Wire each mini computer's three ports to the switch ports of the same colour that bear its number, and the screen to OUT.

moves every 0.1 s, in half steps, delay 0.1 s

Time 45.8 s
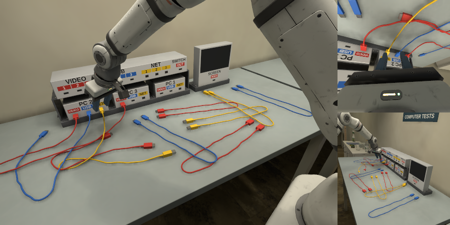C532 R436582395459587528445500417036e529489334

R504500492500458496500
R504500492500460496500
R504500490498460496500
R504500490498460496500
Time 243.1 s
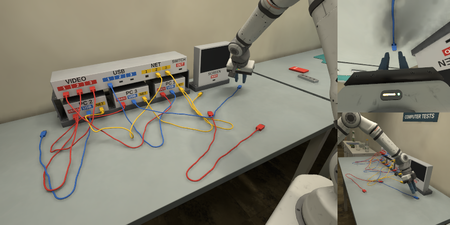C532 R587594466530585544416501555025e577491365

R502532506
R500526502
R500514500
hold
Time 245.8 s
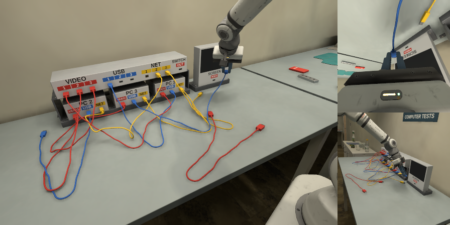C532 R560573448518584551405501532014e572476342

R402490444498474500500
R400490446500474500500
R400490446500476500500
R402490444500474502500
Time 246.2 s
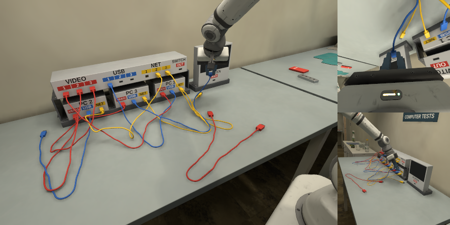C532 R540571438509584553401501515014e568473335

R402490444498474500500
R402490444500474500500
R400490446500476500500
R402490446500474502500
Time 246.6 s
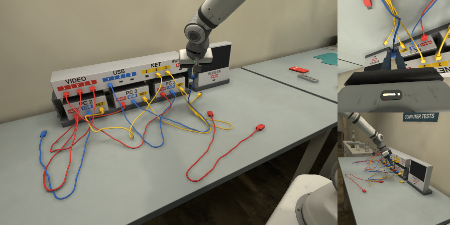C532 R520569427499584554400501497014e564472329

R402490446500474502500
R402488444500474502500
R400488444500474500500
R402490446500474500500
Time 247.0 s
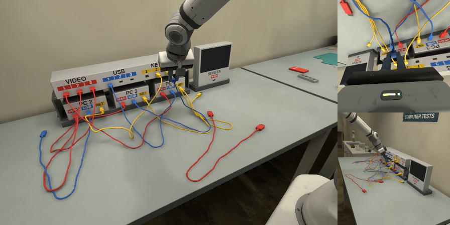C532 R500567416489584553402500479014e560471325

R402492448500476500500
R404494456500476502500
R412502484500480502500
R426510514500486500500
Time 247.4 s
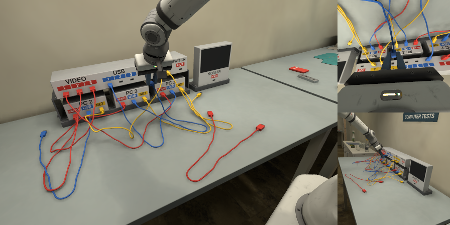C532 R480565406480584551407501463014e554473324

R446514540
R464514550
R476508548
R482504538
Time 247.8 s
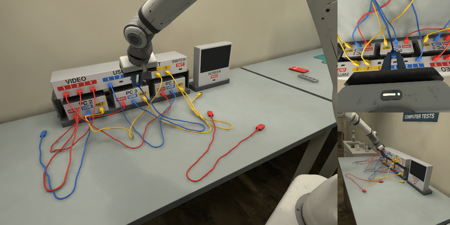C532 R468568412478584549410501457014e546478330

R490500522
hold
R500498502
hold
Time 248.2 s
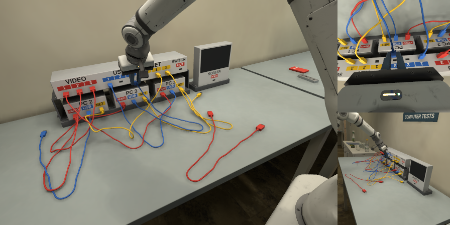C532 R466569417477584550410501457014e543481333

hold
hold
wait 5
R496500508
R492500518
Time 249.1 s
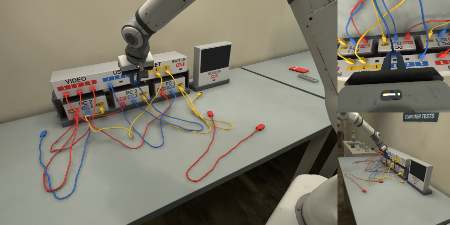C532 R466568417477584550410501457014e543481333

R488500522
R490500520
R490498518
R492500518502498502500
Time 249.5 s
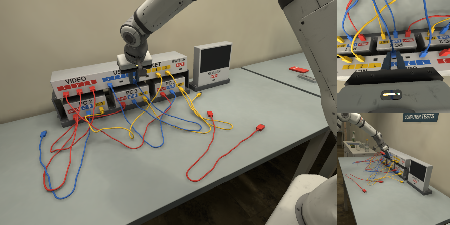C532 R464568421477584550410501457014e541483336

R490502518504498504500
R488502522506500504500
R486504528508500504500
R484504530508500504500
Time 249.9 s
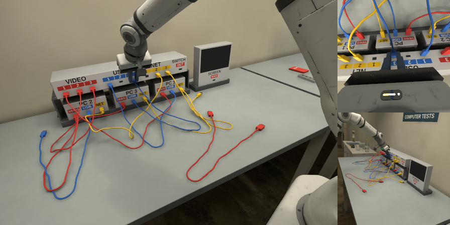C532 R463569423477583550410500457014e540484337

R486504530
hold
R492502516504500502500
R496502510502500502500
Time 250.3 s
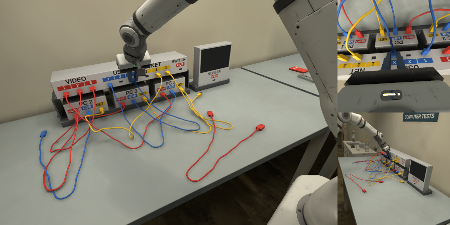C532 R462569424476583551410501457014e539485338

R498500504500500500500
R502498498498500500500
R502498496
hold
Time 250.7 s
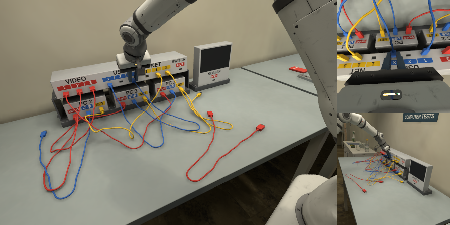C532 R462569424477583550410500457014e540484338

hold
R502498496498500498512
hold
hold
hold
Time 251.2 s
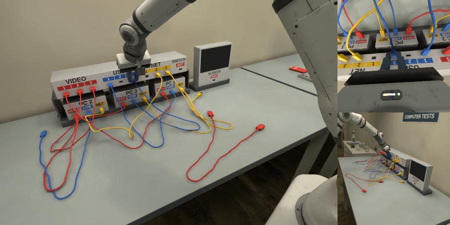C532 R463569424477584549410501457022e540484338

R502494494
R508482484
R514464470
R522448456500500502500
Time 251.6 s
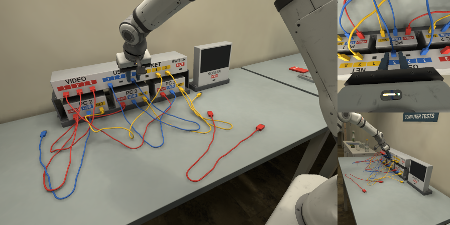C532 R463567422477584549410500457026e541483336

R508448450
R478456448502500502500
R440474450504498502500
R416490450506498502500
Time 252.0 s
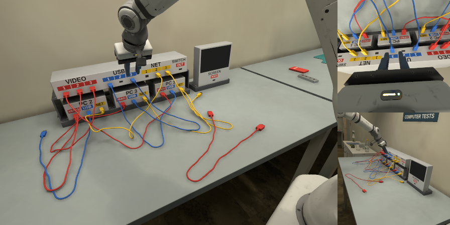C532 R464557413476583550410500457026e546478329

R404498452506498502500
R398500453506496504500
R398500453506496504500
R400500452506496504500
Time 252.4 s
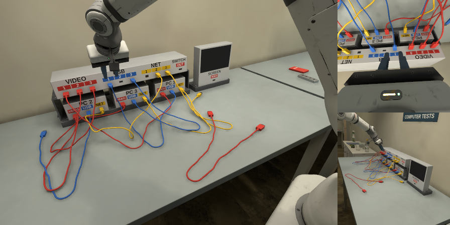C532 R445556404474581553411500455026e537482327

R398500453506498504500
R398500455506498504500
R400502452506496504500
R400504452506496504500
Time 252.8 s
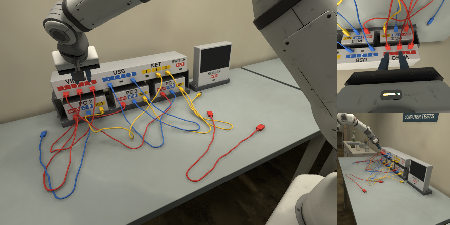C532 R424556394471578555411500454026e524490325

R400510452506496504500
R400518454506498504500
R406532456506498504500
R412548458506498504500
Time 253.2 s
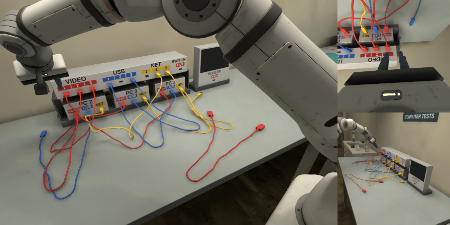C532 R404558385468575558412500452026e510502322

R426566466504496504500
R444584474504496502500
R464592486
R474590492502500502500
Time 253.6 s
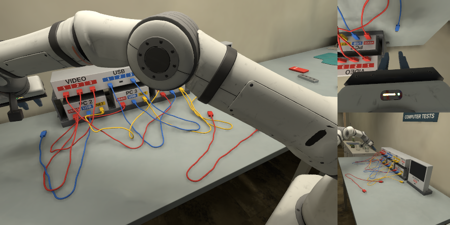C532 R389571379466573560413500451026e498519320

R482576500
R488556506
R494534506
R498516504
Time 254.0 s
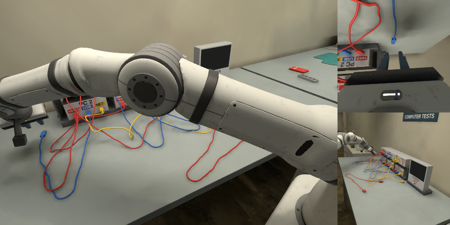C532 R384586378466572560413500451026e493529320

hold
hold
hold
R500500500
R500502502500498500504
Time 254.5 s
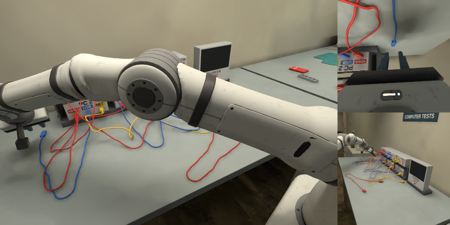C532 R384588379466572560413500451026e493530321

R494508510500496500500
R490516518500494500500
R482530528500490500500
R480536532502488500500
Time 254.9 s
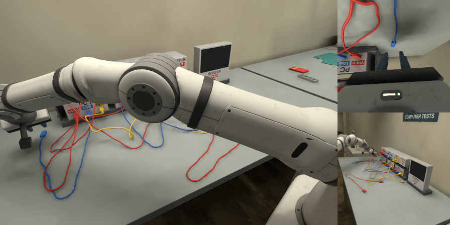C532 R383591381464572559415500448030e492533322

R484538528502490500500
R490536518500494500500
R494532508
R498526502
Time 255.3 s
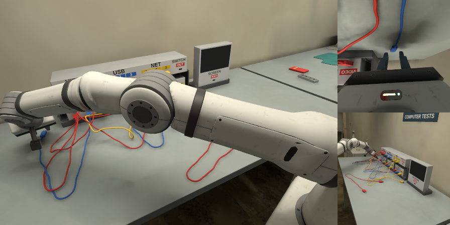C532 R380598386460572557418500443030e491541326

R500516500
hold
hold
R500498500500500500469
hold
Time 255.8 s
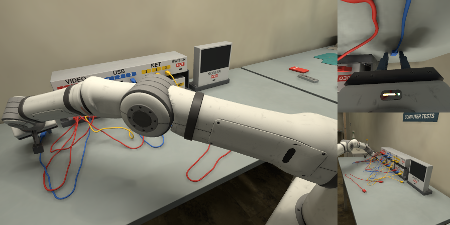C532 R380601386460572557418500443030e490543326

hold
hold
hold
hold
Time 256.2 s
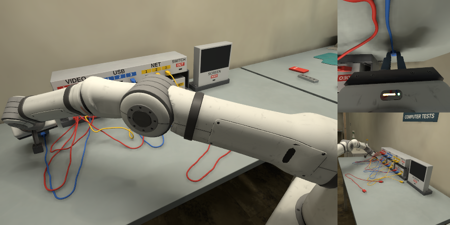C532 R380601386460572557418500443015e490543326

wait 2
R502482498
R502464494
R504436492
R506424490
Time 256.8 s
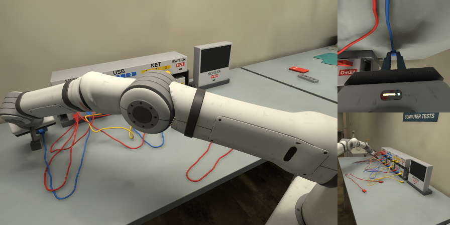C532 R380597386460572557418500443015e491541326

R506406488
R508400486
R512392484
R520392488
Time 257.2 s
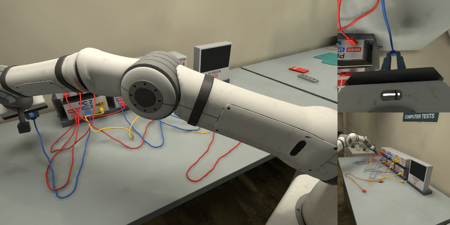C532 R381578383460572557418500443015e493532324

R542400494500502500500
R568418502500504500500
R592444512500506500500
R604468517500506500500
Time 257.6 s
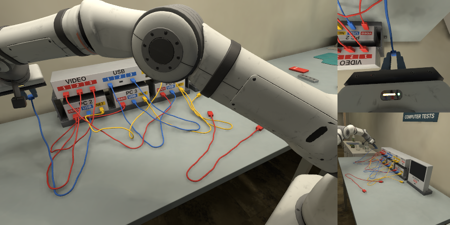C532 R391559382461572558417500444015e501515322

R610492521500506500500
R612504523500506500500
R612510523500506500500
R610514525500508498500
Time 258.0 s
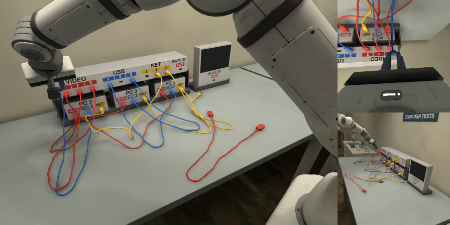C532 R413558386462571560415499447015e517494321

R610516525500508498500
R610516525500508498500
R610514525500506500500
R610514525500506500500
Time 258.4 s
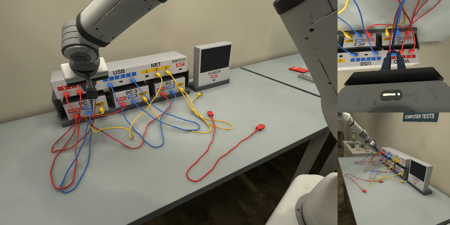C532 R435561391466571562412500452015e531483321

R608514527500506500500
R600516532502508500500
R574520544
R542524556500504498500
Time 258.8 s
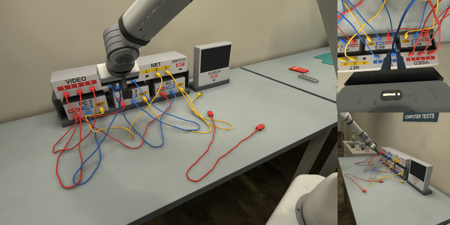C532 R456564397468570564411499455015e544476320

R506522564
R484516560500502500500
R476510548
R480504536
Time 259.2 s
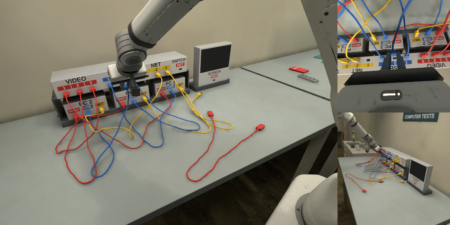C532 R458568408469571564410500457015e542478326

R488500522
R496498510
hold
hold
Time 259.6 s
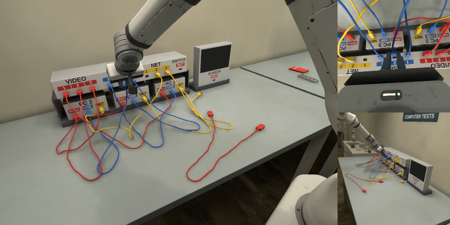C532 R455568413469570564410500457015e540481329

R500500500
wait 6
R496498508
R490498518
R488500522
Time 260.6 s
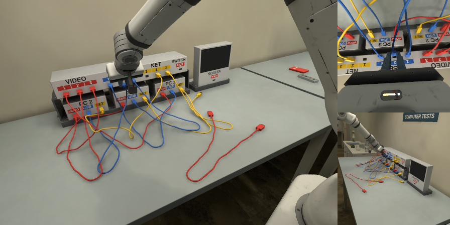C532 R455568414469570564410500457015e539481329

R490500520
R492498518502500500500
R492500518502500502500
R490502518504500502500
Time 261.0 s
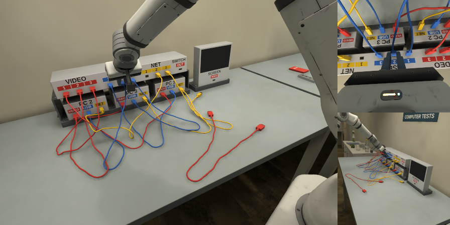C532 R453568417469570564410500457015e537483332

R488504522506500504500
R486504526
R484504530506498504500
R486504528
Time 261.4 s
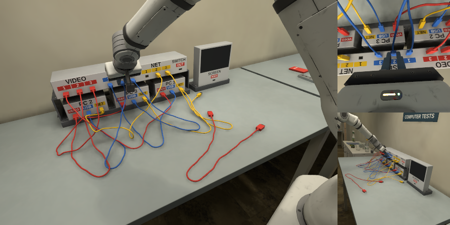C532 R452568419469569565410500457015e536484333

hold
R492504518502500502500
R494502510500500500500
R498500504498500498500
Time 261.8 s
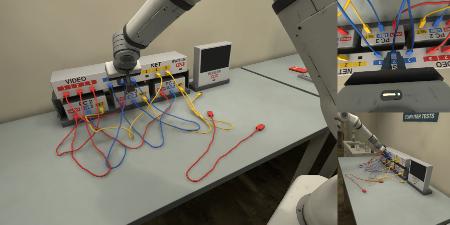C532 R452568419468569565410499457015e536484333

R500500498498500498500
R502500498
hold
hold
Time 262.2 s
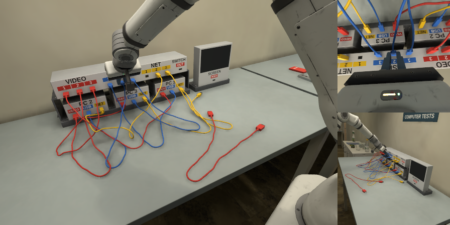C532 R452568419469570564410500457015e537484333

R502500498498500500512
hold
hold
R500498498
